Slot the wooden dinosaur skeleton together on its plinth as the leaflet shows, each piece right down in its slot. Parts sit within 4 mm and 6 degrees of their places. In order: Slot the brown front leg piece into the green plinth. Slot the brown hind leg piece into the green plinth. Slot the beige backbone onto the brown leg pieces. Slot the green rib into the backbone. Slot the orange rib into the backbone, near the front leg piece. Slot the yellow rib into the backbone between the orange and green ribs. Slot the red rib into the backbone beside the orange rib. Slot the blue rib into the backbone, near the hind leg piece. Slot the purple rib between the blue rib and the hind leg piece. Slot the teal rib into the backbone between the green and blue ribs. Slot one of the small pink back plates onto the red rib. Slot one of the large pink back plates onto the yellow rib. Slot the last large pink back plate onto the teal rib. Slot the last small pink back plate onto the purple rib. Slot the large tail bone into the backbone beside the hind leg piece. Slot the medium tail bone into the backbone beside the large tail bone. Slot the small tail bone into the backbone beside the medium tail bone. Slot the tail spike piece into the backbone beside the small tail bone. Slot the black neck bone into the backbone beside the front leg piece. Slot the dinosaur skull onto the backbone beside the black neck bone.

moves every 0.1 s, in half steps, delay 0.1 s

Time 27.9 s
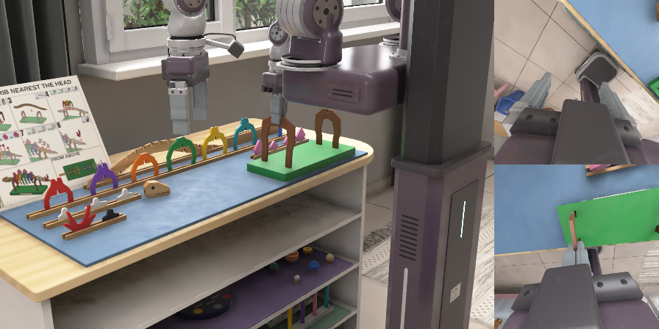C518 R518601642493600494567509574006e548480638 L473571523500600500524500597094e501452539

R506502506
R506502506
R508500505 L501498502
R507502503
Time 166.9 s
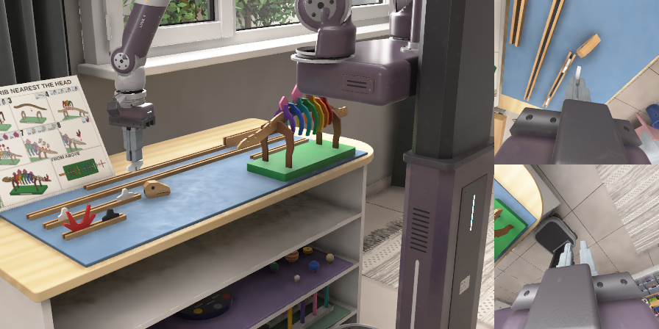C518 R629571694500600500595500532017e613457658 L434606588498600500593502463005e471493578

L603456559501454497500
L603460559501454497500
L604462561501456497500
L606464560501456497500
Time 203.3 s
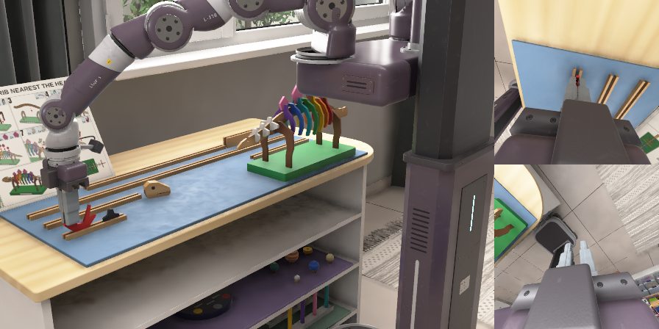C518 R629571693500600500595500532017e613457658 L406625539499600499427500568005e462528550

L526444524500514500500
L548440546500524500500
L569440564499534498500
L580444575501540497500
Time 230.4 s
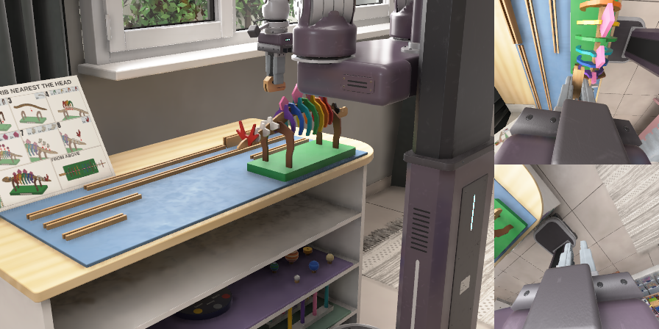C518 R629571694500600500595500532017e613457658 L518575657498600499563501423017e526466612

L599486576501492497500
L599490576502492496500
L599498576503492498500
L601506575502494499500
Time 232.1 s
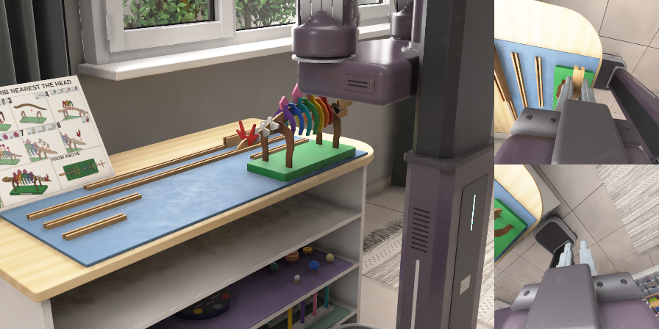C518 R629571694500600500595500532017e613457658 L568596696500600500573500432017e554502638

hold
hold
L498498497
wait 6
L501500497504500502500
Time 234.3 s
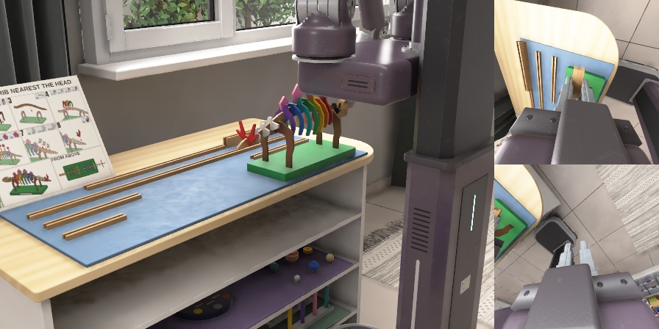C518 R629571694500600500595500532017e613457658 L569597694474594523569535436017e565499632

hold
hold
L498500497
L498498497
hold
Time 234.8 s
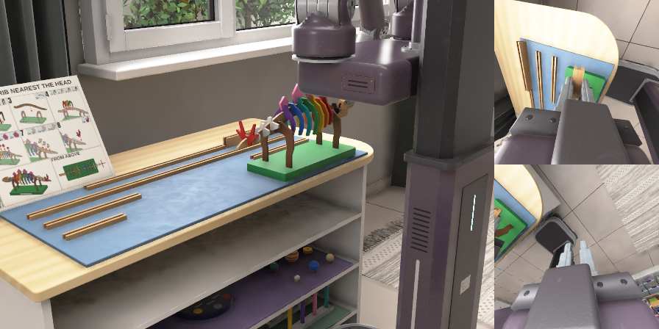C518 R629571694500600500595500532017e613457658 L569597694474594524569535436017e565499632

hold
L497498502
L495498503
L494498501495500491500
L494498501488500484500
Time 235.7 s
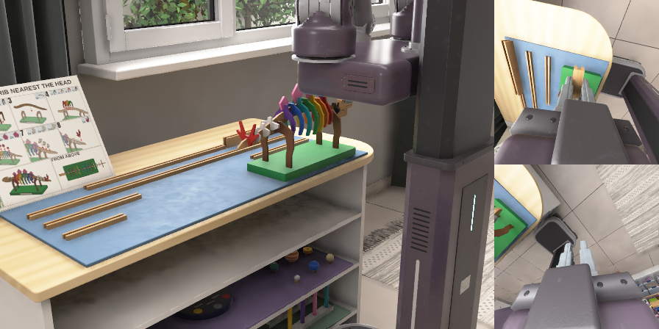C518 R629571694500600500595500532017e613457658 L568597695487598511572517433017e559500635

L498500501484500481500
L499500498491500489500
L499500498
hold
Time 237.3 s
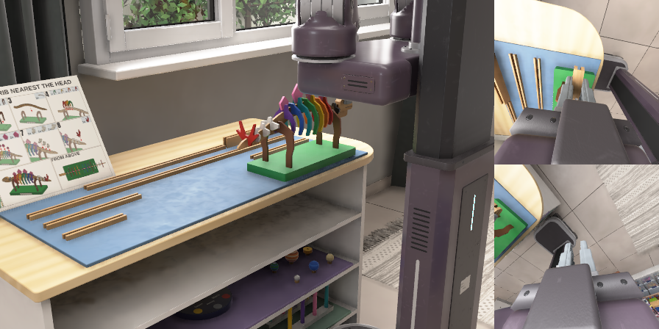C518 R629571694500600500595500532017e613457658 L567599696500600500573500431017e555505639

hold
hold
hold
L500500496
L501504497
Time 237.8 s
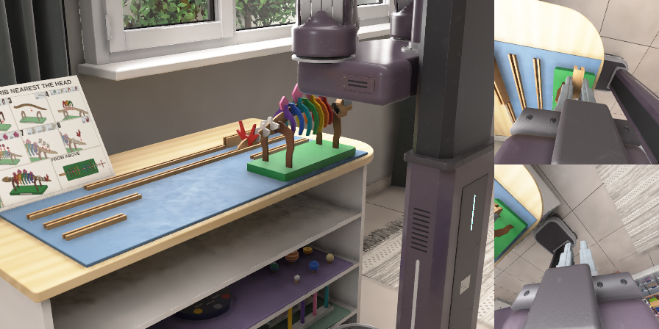C518 R629571694500600500595500532017e613457658 L567600696500600500573500431017e555505639

L499506498
L499506498
L499504498502500499500
hold
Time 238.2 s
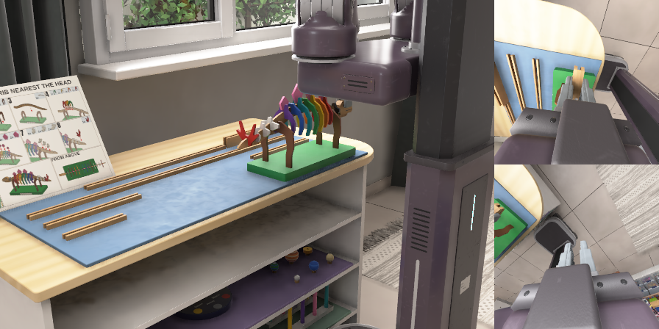C518 R629571694500600500595500532017e613457658 L568601696500600500573500431017e555506639

hold
hold
L499500498500500500515
hold
hold
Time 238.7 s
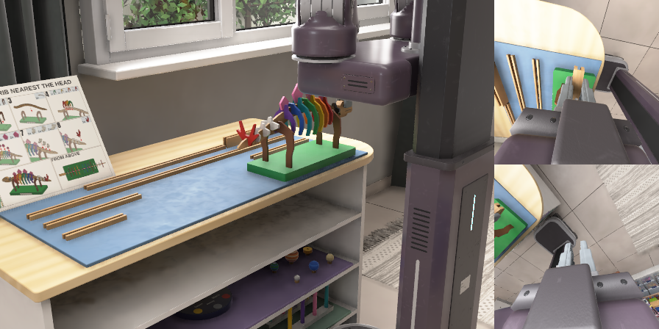C518 R629571694500600500595500532017e613457658 L567601696500600501573500431031e555506639

hold
L501496497
hold
L501486497
L499468498
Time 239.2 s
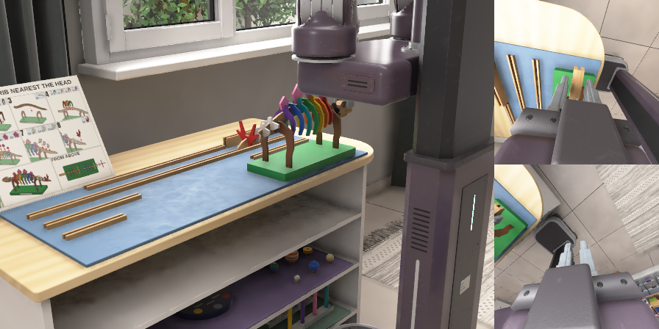C518 R629571694500600500595500532017e613457658 L568601696500600501573501431032e555506639

L488454496500498500500
L469450491500494500500
L441452484500488500500
L412454481500482500500
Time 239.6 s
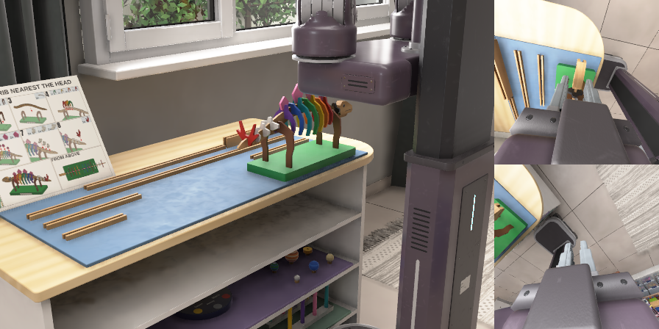C518 R629571694500600500595500532017e613457658 L564593695500600501574501433032e552498637

L392460476498478501500
L383466472498474501500
L382472470498474501500
L381474469498474501500
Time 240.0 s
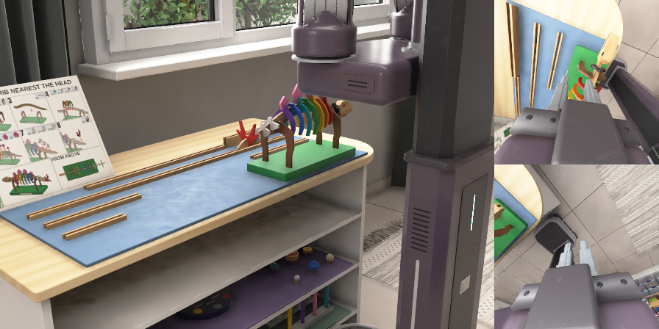C518 R629571694500600500595500532017e613457658 L542584691500600501584501446032e540487633

L380474467498474501500
L381476464498472501500
L381478462498472501500
L383480456499472503500
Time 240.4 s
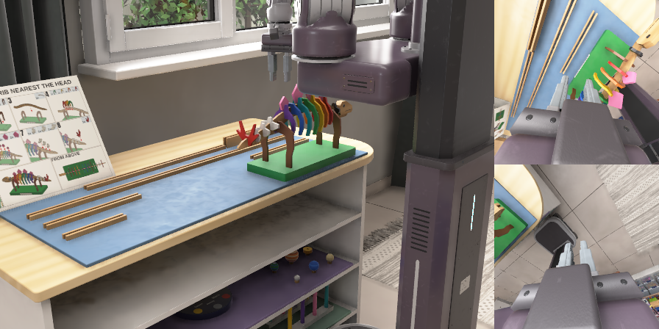C518 R629571694500600500595500532017e613457658 L516579684500600501593500464032e526481629

L385480452499470503500
L386482447498468501500
L390482440500466500500
L393482434500466500500
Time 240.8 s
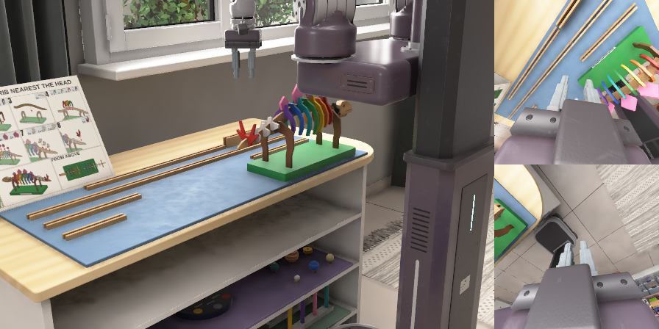C518 R629571694500600500595500532017e613457658 L491575674500600501599500486032e513477622

L399482425498466501500
L406482417499464503500
L417482408499460503500
L431484397498460501500
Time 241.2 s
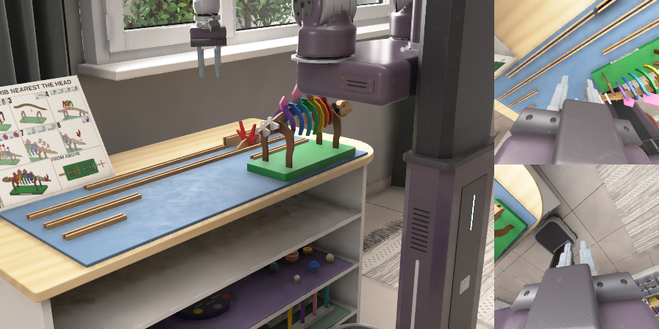C518 R629571694500600500595500532017e613457658 L469571658500600501599500513032e502473613

L444484387498460501500
L459486380498460501500
L473488377497462499500
L488490374497464499500
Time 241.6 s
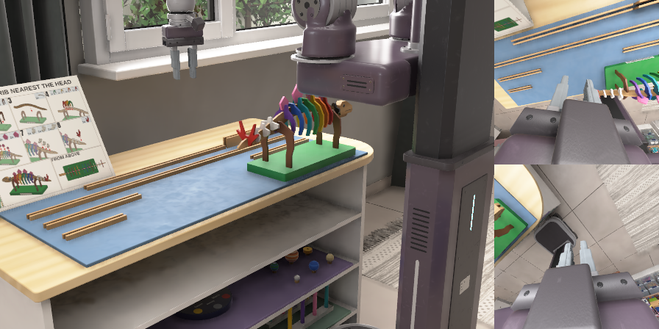C518 R629571694500600500595500532017e613457658 L456568635500600501591500542032e497467599

L501490373498464501500
L510490373498466501500
L518492375497468499500
L526494377497468499500
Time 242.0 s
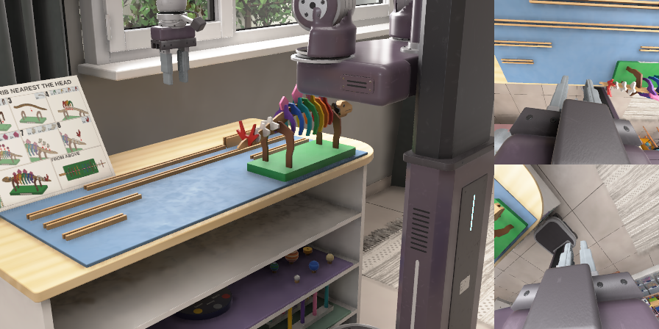C518 R629571694500600500595500532017e613457658 L455566607500600502576499565032e499460584

L531496377497468499500
L535498379497470499500
L540498380497472499500
L543500381497472499500
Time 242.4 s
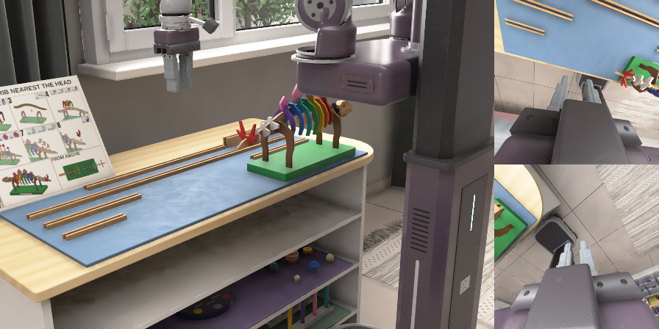C518 R629571694500600500595500532017e613457658 L461565581500600502559499581032e505455571

L544502383496474498500
L546504382496474498500
L546506386497474499500
L544508394497476499500
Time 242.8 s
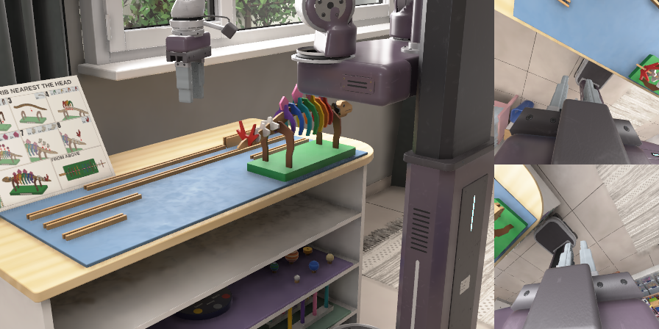C518 R629571693500600500595500532017e613457658 L471566555500600502541499591032e511453560

L539512409496480498500
L530514429496484498500
L520516448496488500500
L512516469
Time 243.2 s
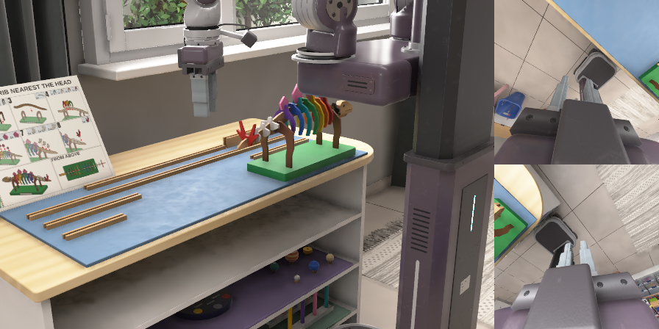C518 R629571693500600500595500532017e613457658 L480568535500600502527498596032e513453552

L505512485497498499500
hold
hold
hold
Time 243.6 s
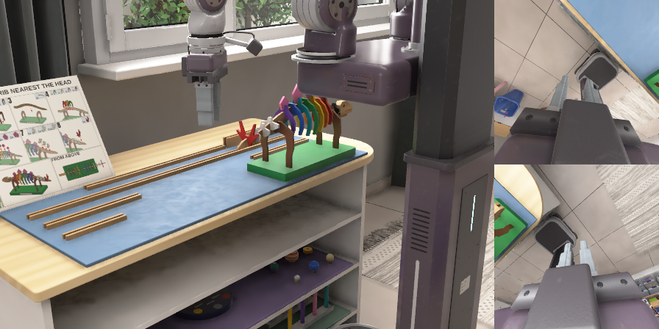C518 R629571693500600500595500532017e613457658 L481571531500600500524500597032e512455549

hold
hold
L501500502
hold
hold
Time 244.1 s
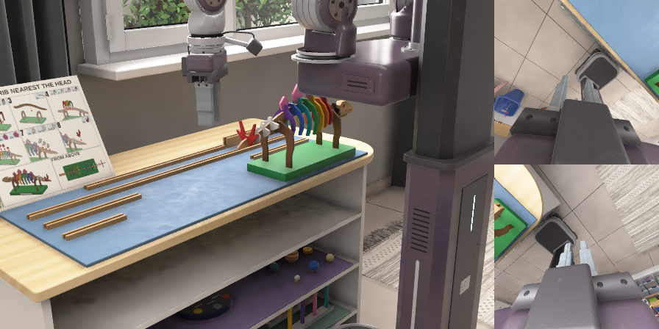C518 R629571693500600500595500532017e613457658 L481571531500600500524500597032e512455549

hold
hold
hold
hold
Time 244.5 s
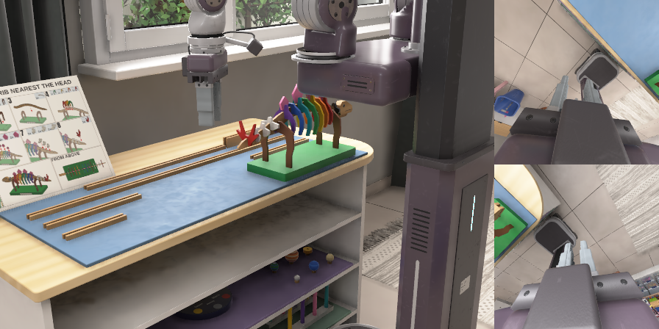C518 R629571693500600500595500532017e613457658 L481571531500600500524500597032e512455549

hold
hold
hold
hold
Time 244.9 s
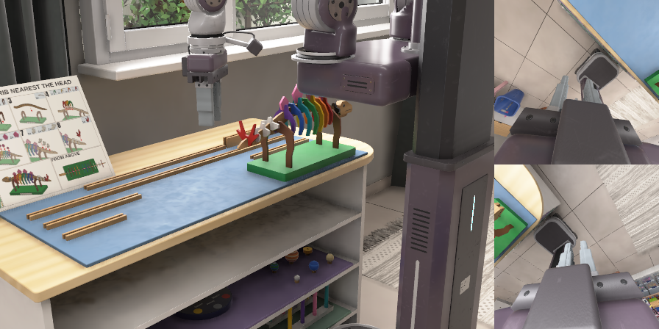C518 R629571693500600500595500532017e613457658 L481571531500600500524500597032e512455549

done
